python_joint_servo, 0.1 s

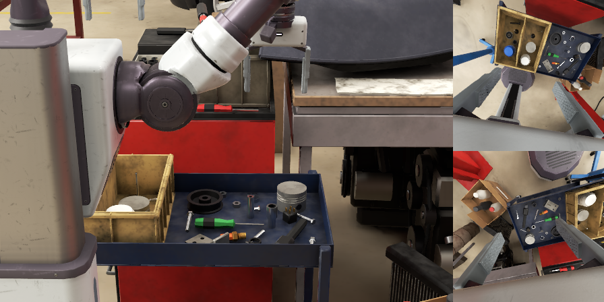R joints -4 135 12 121 -66 40 137, 360 -397 422, 1 2 -100, 1 100 2, 104. L joints 151 -15 -146 68 -24 79 -168, 511 -50 534, 0 0 -100, 0 -100 0, 104. Torso joints 605. Camera -1102 -351 911, 92 4 -40, 3 -100 -1
right.servo_j([-0.066, 2.351, 0.203, 2.105, -1.152, 0.701, 2.386])
right.gripper.move(0.104)
left.servo_j([2.642, -0.260, -2.552, 1.195, -0.425, 1.376, -2.926])
left.gripper.move(0.104)
torso.move(0.605)

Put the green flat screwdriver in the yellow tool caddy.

right.servo_j([-0.001, 2.304, 0.118, 2.089, -1.142, 0.681, 2.328])
left.servo_j([2.641, -0.260, -2.551, 1.195, -0.425, 1.375, -2.926])
